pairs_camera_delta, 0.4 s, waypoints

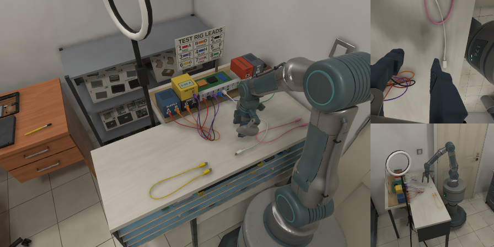R 247 44 1022, 3 68 74, 13 73 -67, 60. Base. Camera 873, -6 -68 -73

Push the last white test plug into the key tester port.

position x=+5 y=+63 z=-29 rotation rx=-1.9 ry=-12.4 rz=-11.9 | base forward=+0 left=+0 turn_left=+0.0
